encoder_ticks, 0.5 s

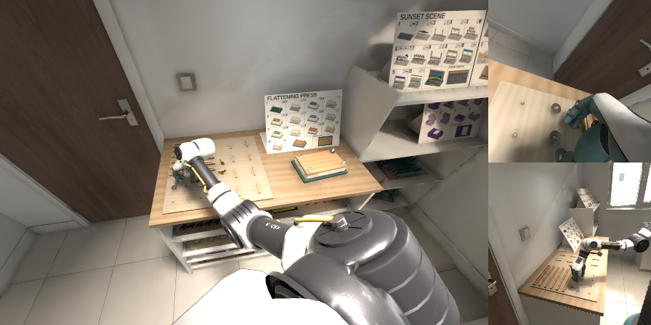R joints 35 3 67 24 -72 -37, 610 -189 59, 0 0 -100, 82 58 0, 37, tips 15 21 124, 23 73 126, 6 73 125, -10 40 66, -21 39 59. Torso joints 424. Base. Head -40 46. Camera 56 -53 708, 53 -45 -72, -64 -77 0
2450,2077,2812,2321,1228,1622,37,15,21,124,23,73,126,6,73,125,-10,40,66,-21,39,59,424,0,0,2048,1593,2572

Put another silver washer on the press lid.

2448,2069,2761,2318,1280,1609,37,15,20,124,23,73,126,6,73,125,-10,40,66,-22,39,59,424,0,0,2048,1593,2572
